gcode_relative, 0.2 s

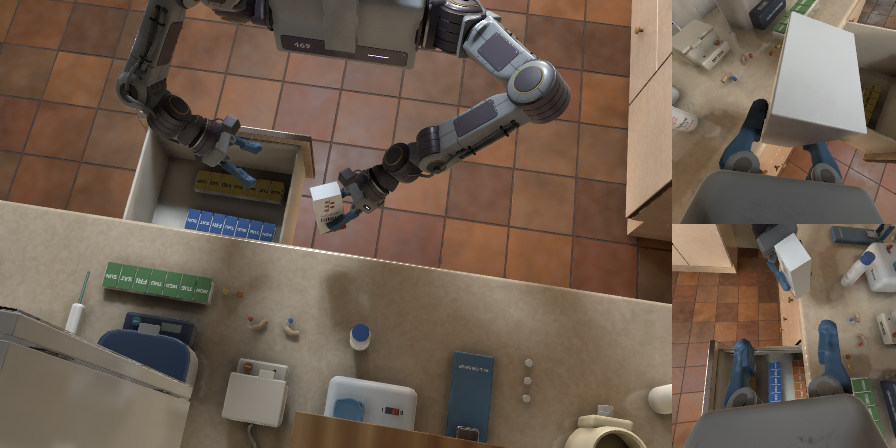R 375 -127 435, 12 78 -62, 94 11 32, 72. L 420 35 349, 52 -68 -52, -85 -38 -35, 35. Base. Camera 857 136 1602, -32 -7 -95, -17 98 -1

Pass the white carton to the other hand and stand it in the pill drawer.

T1 G91 G1 X1.1 Y17.2 Z0.3 A1.8 B-2.2 C2.2 S72.0
T2 G91 G1 X-7.7 Y-21.9 Z-1.2 A1.9 B-0.8 C-6.1 S0.0
